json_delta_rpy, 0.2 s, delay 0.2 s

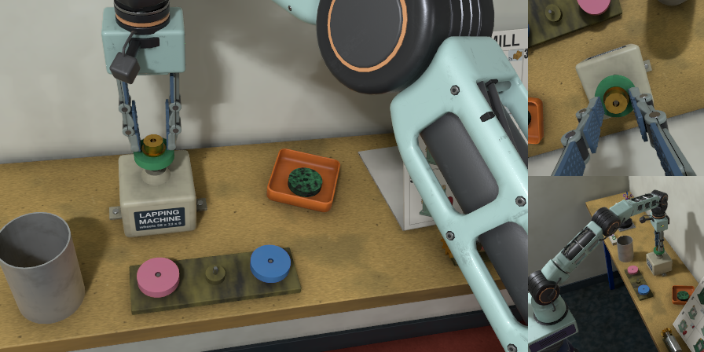R 683 134 161, 0 0 -100, 25 97 0, 37. Base. Camera 79 267 697, 63 -33 -71, -39 -92 8

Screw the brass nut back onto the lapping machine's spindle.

{"arm": {"rotation": {"roll": 0.0, "pitch": 0.0, "yaw": 0.1}}}
